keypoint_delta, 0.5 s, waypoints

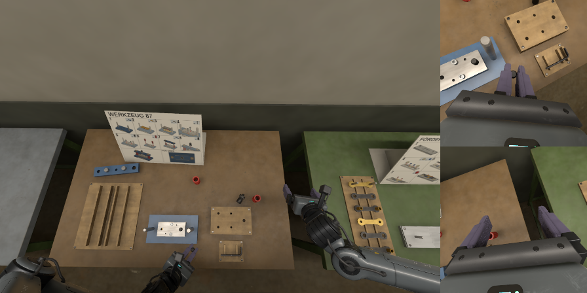R 301 715 96, 10 78 62, 99 0 -15, 94. L -111 837 -121, 36 80 48, 81 -1 -59, 14. Base. Head 0 69. Camera 951, 0 93 36, 100 0 0

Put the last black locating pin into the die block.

R500500500 L406505530422496552437495516 B500500500
